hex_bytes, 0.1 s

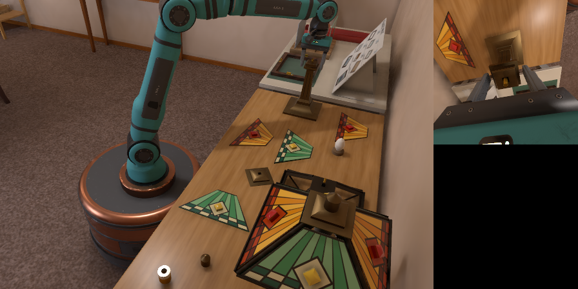R 403 590 1287, -1 100 -1, -92 0 40, 69. Base. Camera 809, 1 62 78, 100 -1 0

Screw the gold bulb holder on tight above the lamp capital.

81D8017747FC8027E47EE800800800
